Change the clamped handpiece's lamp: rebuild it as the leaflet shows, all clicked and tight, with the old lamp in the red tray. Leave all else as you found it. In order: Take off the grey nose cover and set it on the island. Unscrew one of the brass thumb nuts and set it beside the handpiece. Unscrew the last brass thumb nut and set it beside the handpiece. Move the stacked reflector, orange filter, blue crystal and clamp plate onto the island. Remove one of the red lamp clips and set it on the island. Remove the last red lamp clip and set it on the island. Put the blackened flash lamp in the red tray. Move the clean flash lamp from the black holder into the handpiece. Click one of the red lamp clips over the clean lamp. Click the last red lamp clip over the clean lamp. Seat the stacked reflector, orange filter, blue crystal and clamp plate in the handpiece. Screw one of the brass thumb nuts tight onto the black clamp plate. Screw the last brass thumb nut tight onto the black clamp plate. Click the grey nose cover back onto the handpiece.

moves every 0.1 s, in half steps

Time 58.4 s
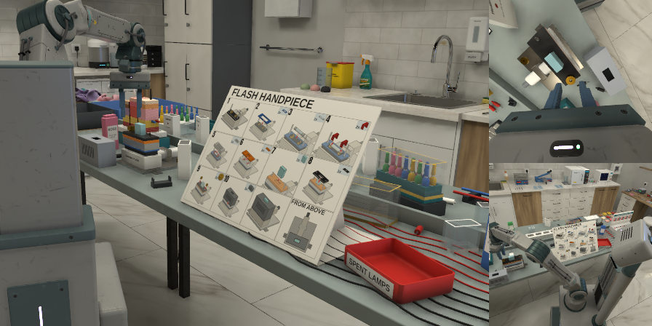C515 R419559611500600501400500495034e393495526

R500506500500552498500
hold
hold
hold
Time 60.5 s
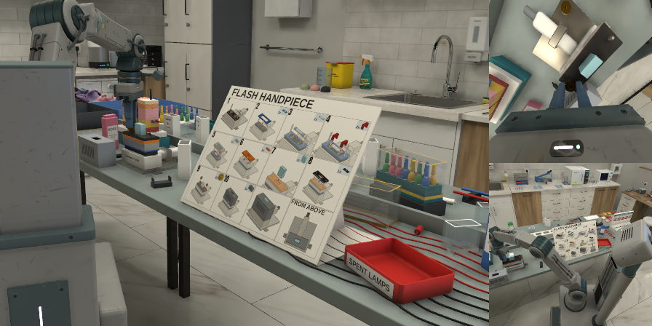C515 R418566611500600500501500400022e401493525

R502508500500370500500
R502508500500370500500
R502508500500370500500
R502508500500370500500
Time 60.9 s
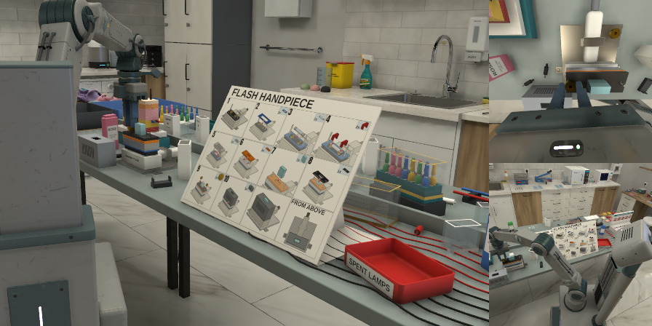C515 R418566611500600500579500438022e406493525

R502508500500370500500
R502508500500368500500
R502508500500368502500
R502508500498370500500
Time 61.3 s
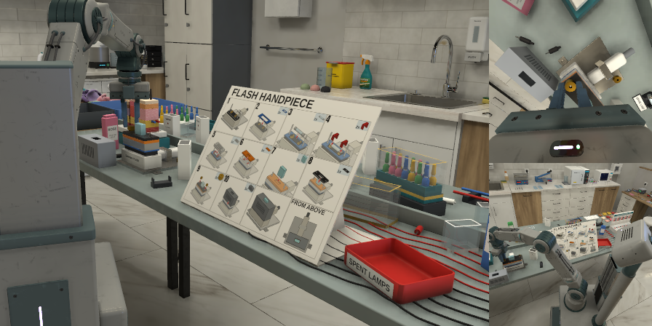C515 R419566611500600500599500512022e410492524

R502508500498370500500
R502508500500370500500
R502508500500370502500
R502508500500370502500
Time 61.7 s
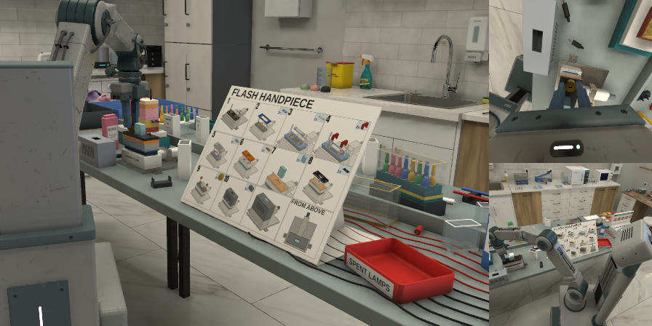C515 R419566611500600501543499590022e415492524

R502508500500370500500
R502508500500368500500
R502506500500368500500
R502506500500370500500
